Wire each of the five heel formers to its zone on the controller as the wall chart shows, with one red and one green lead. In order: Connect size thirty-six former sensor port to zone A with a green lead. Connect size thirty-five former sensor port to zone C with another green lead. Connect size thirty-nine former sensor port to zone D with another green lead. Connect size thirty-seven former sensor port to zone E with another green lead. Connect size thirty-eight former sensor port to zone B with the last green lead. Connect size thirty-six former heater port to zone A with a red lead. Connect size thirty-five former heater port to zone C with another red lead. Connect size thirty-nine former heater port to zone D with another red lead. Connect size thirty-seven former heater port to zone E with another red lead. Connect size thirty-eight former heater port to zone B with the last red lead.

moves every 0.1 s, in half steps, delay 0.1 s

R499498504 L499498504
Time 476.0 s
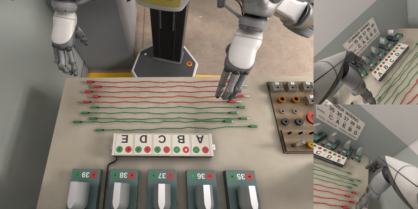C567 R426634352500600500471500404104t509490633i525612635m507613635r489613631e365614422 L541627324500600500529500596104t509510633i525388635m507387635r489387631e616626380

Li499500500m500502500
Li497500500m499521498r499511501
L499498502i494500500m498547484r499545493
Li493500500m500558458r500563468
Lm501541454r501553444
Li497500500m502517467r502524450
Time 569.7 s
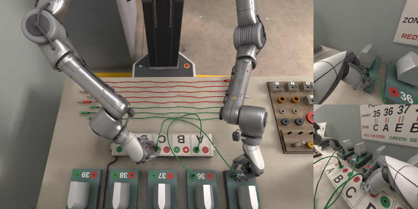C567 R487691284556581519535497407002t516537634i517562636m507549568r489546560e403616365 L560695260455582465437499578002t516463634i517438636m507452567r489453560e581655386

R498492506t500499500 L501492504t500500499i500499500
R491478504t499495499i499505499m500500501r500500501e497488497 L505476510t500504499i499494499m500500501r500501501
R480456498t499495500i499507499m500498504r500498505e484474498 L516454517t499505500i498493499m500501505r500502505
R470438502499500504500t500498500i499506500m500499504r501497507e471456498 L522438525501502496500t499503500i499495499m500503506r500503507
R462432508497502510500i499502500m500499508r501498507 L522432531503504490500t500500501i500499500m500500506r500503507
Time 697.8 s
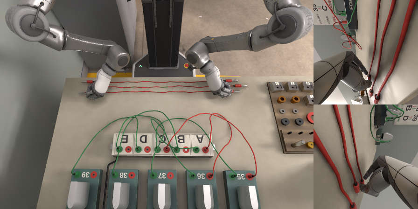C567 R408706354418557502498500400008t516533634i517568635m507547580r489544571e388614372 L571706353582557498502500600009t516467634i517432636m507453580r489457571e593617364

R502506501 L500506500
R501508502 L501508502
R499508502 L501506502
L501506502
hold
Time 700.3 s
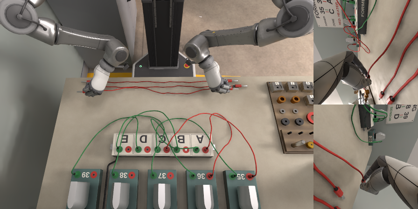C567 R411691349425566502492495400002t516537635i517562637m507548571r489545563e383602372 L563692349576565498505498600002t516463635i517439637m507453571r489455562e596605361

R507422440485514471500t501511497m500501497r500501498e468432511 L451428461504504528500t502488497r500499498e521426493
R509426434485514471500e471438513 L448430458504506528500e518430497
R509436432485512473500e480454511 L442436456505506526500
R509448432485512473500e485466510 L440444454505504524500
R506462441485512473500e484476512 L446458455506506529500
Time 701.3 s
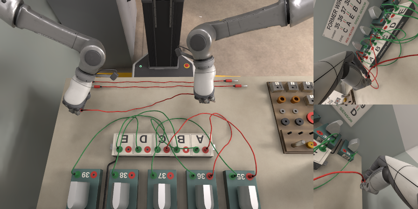C567 R417669315470595494460482410002t516537635i517562636m507549568r489547560e372585379 L532669325530595502518492598002t516463634i518439636m507452568r489454561e603583361

R508488438484512470500t503522492i504478491 L438490449507506533500t503477492i504523491
R508490438484514470500t503522492e502510499 L436490448505508535500t503478492
R508488438484514470500t503522492e506510495 L436490448505506535500t503478493
R509488440485512473500t503522492e509512492 L438492449507506535500
R509490440485512471500t503522492e508520494 L438492449507506535500
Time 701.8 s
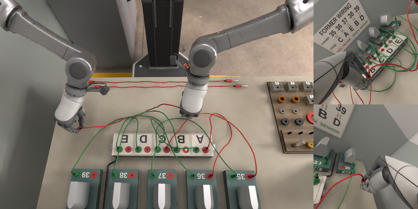C567 R420667296496598483444484419002t516538635i517562636m507549568r489547560e372587379 L512667311500600509527492596001t516463635i517439637m507452568r489454561e600586360

R509488438484514470500t503522492e510522493 L438490449505506535500
R507490440484514470500t503522492e513524489 L438492449505506533500t503478492
R509492440484514470500t503522492e513526491 L438496449507506533500
R508494444484514470500t503522492e515532490 L438494449507506535500
R506498450485514473500t503522492e515534492 L443498452505506535500
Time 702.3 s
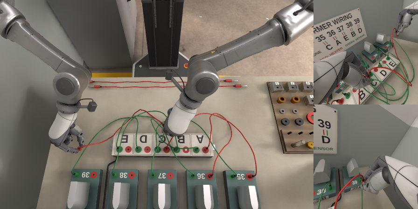C567 R423664278520593469430491429002t516538635i517562636m507549568r489547560e374592377 L493664296470594517535495594001t516463635i517439637m507452568r489454561e592591357

R507510452486512475500t503522492e523538486 L451510459504504528500
R509526453488510478500t503522492 L457522463504502524500
R508544459488508482500t503522492 L466538467504502522500
R505558468490508485500t503522492 L474552474503502520500e445528488
R504558480493506490500t503522492 L484554483501502513500e450526492
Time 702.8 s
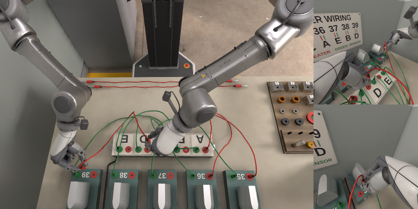C567 R425671266533584458423498436002t516538635i517562636m507549568r489547560e379601375 L481669287451585522539498592001t516463635i517439637m507452568r489454561e582596354

R502552492495502494500t503522492 L493550494500500506500e460528495
R504542501t503522492 L499542502e475526501
R503530503498502499500t502519494i503481493 L503530505
R503514503t502513496i502487495 L502516507t503481493i503520492r500499499
Rt502511497i502489496 Lt502487496i502514495
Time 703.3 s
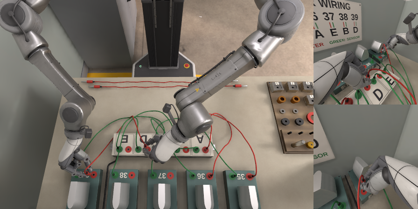C567 R425683264536582455422500438002t516537635i517562636m507549568r489547560e384613375 L479681284448582523540500592001t516463635i517439637m507452568r489454560e574603353

R501498502t501512497i502488496 Lt502489497i502512496
Rt501512497i502487496
Rt501512497
hold
hold
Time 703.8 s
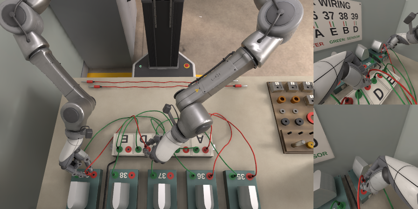C567 R425683264536582455422500438002t516537635i517562636m507549568r489547560e384613375 L480681284448582523539500592002t516463635i517438637m507452568r489453560e574603353

R503496503 L503496511
hold
hold
hold
R501500502502500499500 L501500504501500502500
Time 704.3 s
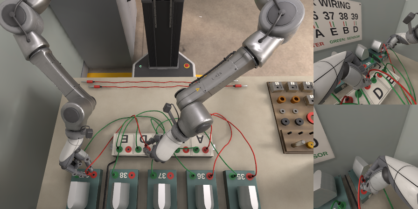C567 R425683264536582455422500438002t516537635i517562636m507549568r489547560e384613375 L480681285448582523539500592002t516463635i517438637m507452568r489453560e575603354

L501502504503500505500
R502502501502500499500 L501502504
R502504501 L500502506501500502500
R501506502 L500504506502500501500
R501508504 L501506504
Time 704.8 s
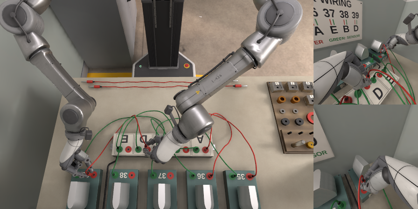C567 R425685263537582456422502438002t516537635i517562636m507549568r489547560e385613375 L480682285446580525540499592002t516463635i517438637m507452568r489453560e573604353

R501508502 L500506506
R503508503 L500506506
R503508503 L502506507
R501506502 L502506507
R499506502 L501506504t501488497i502514496
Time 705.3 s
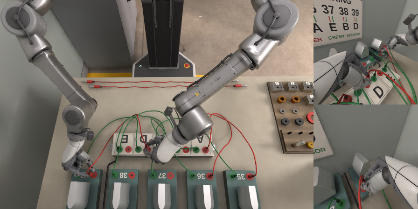C567 R425688264537582456422502438002t516537635i517562636m507549568r489547560e386616375 L480685285446580525540499592002t516463635i517438637m507452568r489453560e573606354

R499506502 L501504504
hold
L502500507
Lt501487496i502514495
hold
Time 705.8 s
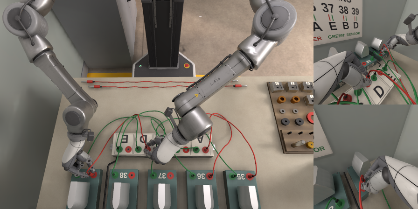C567 R425688263537582456422502438002t516537635i517562636m507549568r489547560e386616375 L480686284446580525540499592002t516464635i517439637m507452568r489453560e572607354

Rt501512496 Lt501487496r500500501
Rt501508497i502492497m500500502r500499503 Lt501490497i501509497m500500502r500501503
R501496502t500501499i500500499m500498507r501497507 L500496506t500497499i500500499m500501508r500501505
R503494503t499497499i499505499m500499508r500499508 L500494506t500502499i500494499m500501507r500503509
R504490501t500496499i499506499m500499505r500498508 L500490506t500503499i500493498m500501509r500501506
R504486501m500500502r500499507e507488491 L500484506i499494498m500500507r500501505
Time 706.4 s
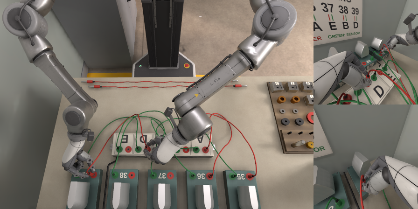C567 R425688264537582456422502438005t516535634i517565636m507547575r489545567e386616375 L480686285446580525540499592005t516465634i517436636m507453575r489456567e572606354

R504484501t500498500m500500502r500499506 L500484508i499496500m499501505r500501503
R502486501i500501500m500500502r500500504 L500484508i499499501m499499504e497490497
R502490501m500500502 L500486508m499500501e499494498
R502492501t500501500i500499500m500500502 Li500501500m500499499e498500499
Rm500500502
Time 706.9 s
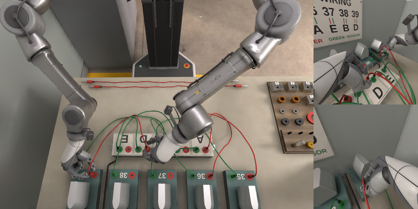C567 R426685263537582456422502438009t516533634i517568635m507547578r489543574e385613374 L479683285446580525540499592009t516467634i516431636m506453582r489457571e573603353

Rm500500502r500500499
hold
Rr500500498 Lt500499500i500501500
Rt500504500i500496500 Lt500496500i500504500
R501496504 L503498505
Ri500496500 Lt501496500i501505500
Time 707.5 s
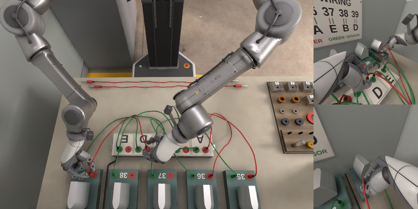C567 R426685263537582456422502438007t516534634i517567635m507547580r489543572e385613374 L479683285446580525540499592007t516466634i517433635m507452580r489457571e573603353

Rt500503500i500496500r500500499 Lt501497500i501505500
R503498503t500503500i500496500 Lt500497500i500505500
Rt501503500i501495500 Lt500497500i500505500
R501500502t500503500i500498500 L500498506t500501500i500503500
R500502500t500502500i500497499 L501502504t500497499i501504498m500501499r500500499
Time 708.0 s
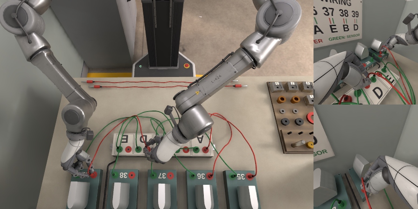C567 R426685263537582456422502438000t517539634i517561636m507547580r489543571e385613374 L480683285446580525540499592000t517461634i517440636m507452580r489457571e573603353

R500506500t500507498i501492497m500500498r500501498 L501506504t500494498i501506497m500500496r500500497
R501510502t501507498m500500496r500500497 L500510506t501493498
R501510502r500500497 L500512506t501492498m500500497r500500497
R502512501t500507498m500500497r500500497 L501512504t501493498m500500497r500500497
R502512501t500507498m500500497r500500497 L501512504t500494498i501506498m500500497r500500497
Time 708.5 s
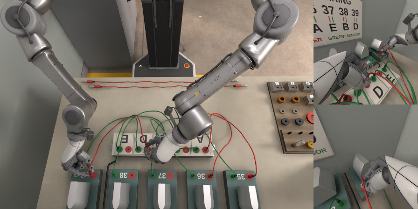C567 R426687263537582456422502438000t517540634i517559635m507547576r489543568e386615374 L479685285446580525540499592000t517460634i518441635m507453576r489457568e572606354

R501512502t500507498m500500497r500501497 L501512504t500494498m500500497r500499498
R502516501t500507498 L502516507t500494498
R502516501t500506498 L502518507t500494499
R504520501t500506498 L501520504
R504522501 L501522504
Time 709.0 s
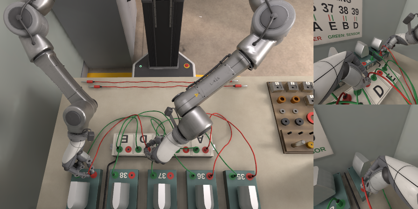C567 R426688263537582456422502438000t517540634i518559635m507548573r489544565e387617374 L480686285445580524540499592000t517460634i518441635m507452573r489456565e571608354

R502522501 L501520504
R502520501 L501518504
R504520501 L500518506
R504520501
R502520501
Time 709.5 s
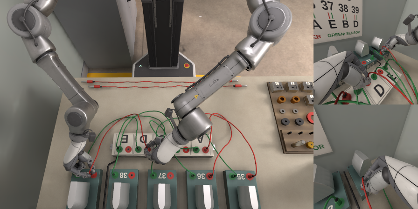C567 R426691263537582456422501438000t517540634i518559635m507547573r489544565e388618374 L480688285445580524540499592000t517460634i518441635m507453573r489456565e571610354

hold
hold
R504516501t500505499i501495499m500500501r500500501 L501514504t500496499i501506499m500500501
R504512501t500500499i500500499m500500502r500500503 L501510504t500500499i500500499m500500502r500500503
R502510501t499495500i499506500m500500506r500499506 L500508506500500500500t499505500i499494500m500502504r500501505
R502506501t499493500i499508500r500499506 L500504506t499507500i498491500m500501505r500501506
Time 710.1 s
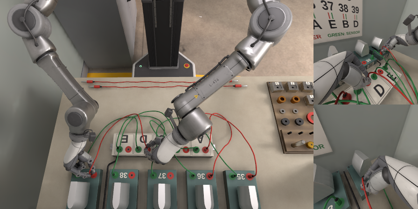C567 R426691263537582456422501438000t517540633i518560635m507547575r489544568e388618374 L480688285445580524539499592000t517461633i518440635m507453575r489456568e571609354

R501502502t499493501i499509501m500499505 L500500506t499507501i498491501m500501504
R499490504t499495501i499506501m499500504 L501490504t499505501i499494501e499490498
R490466514498500499500t500498500i500502500e483478501 L512466501i500498500m500499502
R485446525t500501500i500499500m499501502e467462507 L525446501498500499500i500501500
R485436537503496505500t500501500m500501500e459452513 L539438509497498495500t500499500i500501500
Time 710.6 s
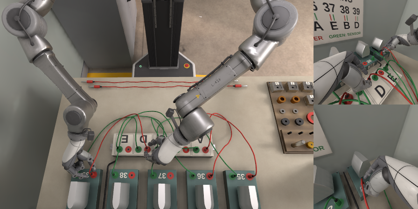C567 R424686265536582455422501438009t516533634i517569635m506547582r489543572e383614376 L482683283446580524540499592010t515469635i517431635m507453580r489457572e575603353

R489438547505494510500m500500499e461448512 L548440522497498489500
R494446550509490519500 L552450538497498480500e566474515
R499456554513486527500 L554462551495494474500
R505458556516486530500 L559466554492494469500
R504460559516486530500 L561466557493494467500
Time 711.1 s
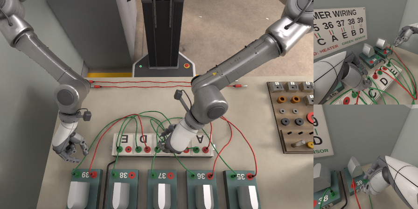C567 R422672279524591466428493431008t516533634i517568636m506547581r489543572e373599379 L497670292462591517535497594009t516467635i517432636m507453580r489457572e594595358

R502464565516484532500e489450501 L563468562495494465500
R500468571516484532500e492450500 L567474565495496465500
R502474573516486530500 L569482565495496465500
R504482574518486530500 L569492565495496465500
R503492570518484532500 L565498562495496465500
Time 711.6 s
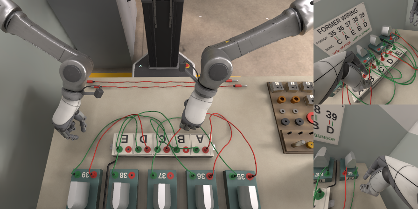C567 R421665299500598481442485420008t516533634i517567636m506547581r489543572e370587381 L516664308492599509527494596009t516467635i517432636m507453580r489457572e606585363

R503502563516484532500e509482490 L562508559495494465500e509476505
R503510563516486532500 L564516560494494463500e504482501
R503514570516486532500 L567522563494496463500
R504520574516486532500 L572526567496494463500
R503522576518486532500 L574528569496494463500
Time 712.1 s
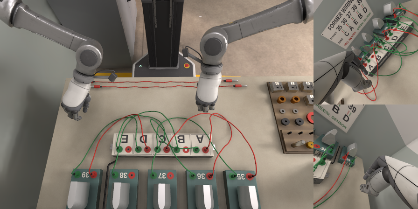C567 R420668317473596493458482411008t516533634i517567636m506547581r489543572e371585379 L536668324523597502519493598009t516467635i517432636m507453580r489457572e610582366

R503524578518486532500e520508483 L574528569496494463500e501512498
R503524576516484530500e523508479 L572528567496494463500e496514499
R503524576516484532500 L572530567496494463500e496526499
R504526574516486532500 L572530567494494463500e492534498
R502526565516486532500 L564530560494494463500e486534492
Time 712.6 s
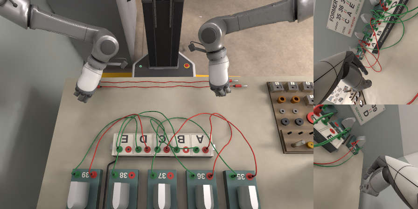C567 R420674338447585500477486404008t516533634i517567636m506547581r489543572e377589374 L557675342552586498511495599009t516467635i517432636m507453580r489457572e612587367

R502526559516486532500 L555532553496494463500
R502530557515488529500 L553538548497494466500
R500536556513488527500 L551546546496494470500
R500548558512490522500 L550552543496496476500
R500556558512492518500e545544482 L547554540497496480500e492548506
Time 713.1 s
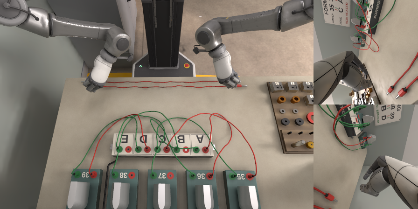C567 R419683354427568502491494401008t516533634i517567636m506547581r489543572e385601370 L572685354573569498505498600009t516467635i517432636m507453580r489457572e609601367

R500556552508494517500e558530471 L538554534499496483500e489544503
R501552540506494514500e560526472 L530550525498498485500e486544504
R499548531507494512500e549524481 L523544521498498487500e487540502
R499538525505496510500e539522488 L518534518499498489500e480526496
R500522515505498506500e523514494 L509520511500498494500e481510493
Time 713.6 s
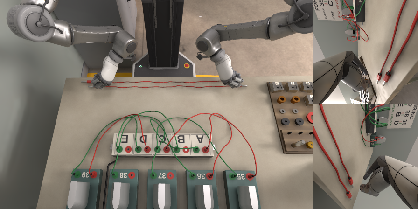C567 R418697364418558502498499400008t516533634i517567636m506547581r489543572e399609364 L581698361581558498502500600009t516467635i517432636m507453580r489457572e605612368

R500506506e507502498
Re502498499
L499498502
hold
hold
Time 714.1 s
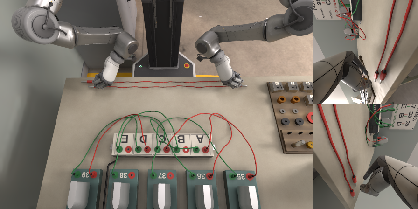C567 R419698364418557502498501400008t516533634i517567636m506547581r489543572e400609364 L581699361582557499502500600009t516467635i517432636m507453580r489457572e604612368

R498500501 L498498499
L497498497
hold
R499500502
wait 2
L502514501
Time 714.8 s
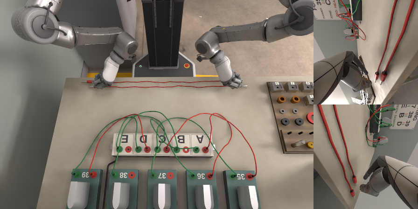C567 R418698364418557502498501400008t516533634i517567636m506547581r489543572e400609364 L581699360582557499502500600009t516467635i517432636m507453580r489457572e604612368

R499502502 L502530501500502500500
R500516500498500499500 L502534501
R502528499 L500528500
R502532501 L498516493e489504495
R502528501 L498504485
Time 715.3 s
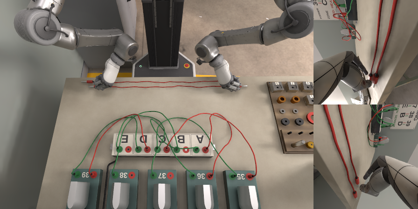C567 R419702364418557502498500400008t516533634i517567636m506547581r489543572e401613365 L581706360582557498503500600009t516467635i517432636m507453580r489457572e602616368

R499516498498500499500 L500498485
R499506496 L500498492
R501504498 L501502498
R500506500 L500506500
R499508502 L499508502
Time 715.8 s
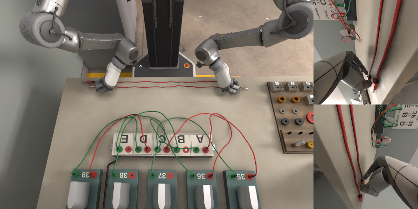C567 R419706363418557502498499400008t516533634i517567636m506547581r489543572e402615365 L581706357582557498503500600009t516467635i517432636m507453580r489457572e602615368

R499508502 L499508502
hold
Lt500499500
hold
Ri500501500
Rt500502500i500499500 Lt500497500i500502500
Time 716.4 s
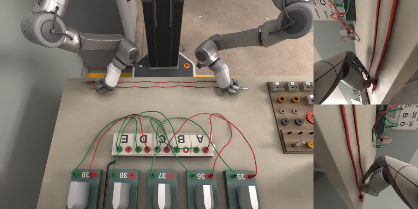C567 R419707363418557501498499400008t516533634i516567635m506547581r489543572e402616365 L581707357582557498503500600009t516467635i516432636m507453580r489457572e601616368

R499506504t501505500i501495500 L501506504t501494500i501505500
R499504504 Li501506500
Rt501506500i501494500 L501506504t501493499i501507499
Rt501507499i501492499 Lt501491499i501509499
Rt501508499i501492499 Li501510499
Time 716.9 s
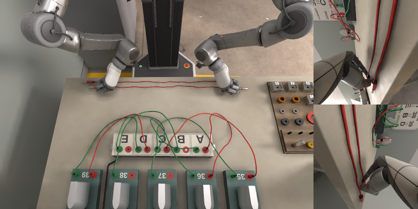C567 R419707363418557501498499400006t516534635i517566636m506547581r489543572e402616365 L581707357582557498503500600007t516466635i516433637m507453580r489457572e601616368

R499504504t501508499i501491499 L501504502t501491499
R503490503t501504499i501494499e504490495 L497492503t502490499i502510499
R505476504t501508497i501492497m500500499r500500499 L493476502t501492498i501509498
R508462502t501512496i502488495m500500496r500500497 L491462502t501489496i502513495m500500497r500500498
R509460505t501510497i501492497 L492460506t501489496i501511496r500500497e500476492
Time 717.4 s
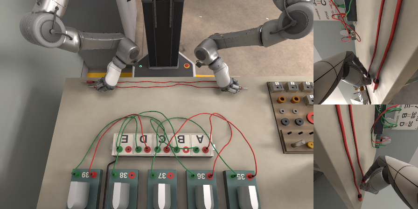C567 R420704363418558502498500400002t516536635i517562636m506547580r489543571e402613364 L580704357582558498503500600002t516464636i517439637m507453580r489457571e602614367

R505474506t501508498i501493498m500500496r500500497 L494474507t501489497i501508497m500500496r500500497
Rt501508498m500500497r500500497 Lm500500497r500500497
Rt501508498m500500497r500500497 Lt501490497m500500497r500500497
Rt501508498m500500497r500501497 Lt501490497m500500497
Lt501491497i502510497m500500497r500499498
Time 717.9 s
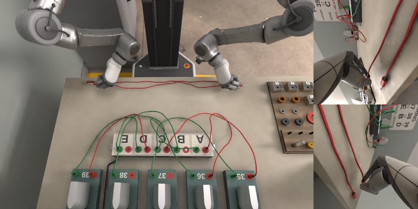C567 R421699363418558502498499400002t516537635i517562636m506547575r489543566e401611364 L579700357582558498503500600002t516463635i517437637m507453575r489457567e602612366

hold
R504486495501498496500t501511497i502490496m500500498r500501499e500480494 L493488494499500504500t501488497i502513496m500500498r500499498
R509466482501498488500t501511497i502489496m500500497r500501498e486450490 L481466478497498512500t502487497m500499497r500499497
R513444468504496478500t501512497r500501497e466422494 L471446463496496520500t502486496m500500497
R517428457506494473500t501512497m500500497e452400501 L464430452497494526500t501486496i502513496m500500497r500499497
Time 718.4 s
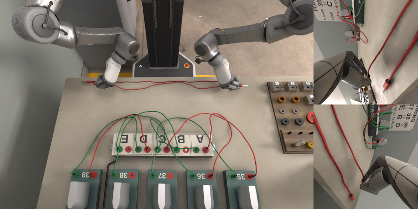C567 R422695360422563501499501400002t516537635i517562636m507547571r489545563e398602363 L576695354578562498501501600002t516463635i517438637m507452571r489455563e604605366

R521422450505494468500t501513496i501488496m500501498r500501498e452394509 L455424446496494530500t501487496m500500498r500499498
R527422443506494466500t501515495i502486495m500501498e451398517 L453424441494496529500t501487496i502514495m500499498
R528432439505494468500t502517494i503484494e454412524 L449432438494496529500
R526446439505494468500t502518494i503482493e454428528 L447440433496496528500
R522458444505494468500t502520493i504480492r500500499e458446532 L448452433496496528500
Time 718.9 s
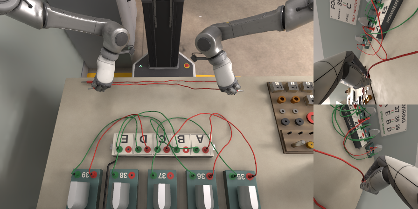C567 R430676345443582501506505400002t516538635i517562636m507549568r489546561e385576368 L563677338559581499496505600002t516463635i517438637m507451568r489454561e608589365

R518470451506494466500t502521492i504478491e459462534 L453464439493494533500t502486496i503514496r500499499
R518478453506494464500t502521492e457472535 L454474441491494537500t502484495i503517495
R518480451504494464500t502521493e466484532 L452480434493494538500t502482494i503519493
R521484448504494466500t502521493 L446486428494494536500t503480493i503521492
R523488442506494466500t502521493 L441488423493494538500t503478492i504522491
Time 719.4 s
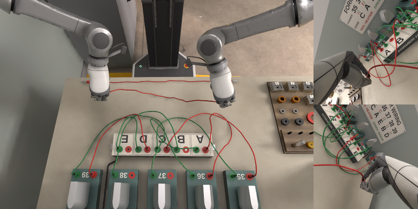C567 R436670332469595503513508401001t517538634i521562636m507548568r489546560e377569375 L549670321534594497489507599002t516462635i517438637m507451568r489453560e608585365

R523490440506494464500 L440488420493494538500t503475491i504524490e486514492
R523490440506494464500 L440488420491494537500t503476491e477518487
R523490440504494464500 L439488422491494537500t503477491i498524489e475522486
R524492438504494464500 L441490423493494538500t504476491e476528489
R523494440506494466500 L441492423493494538500e470536487
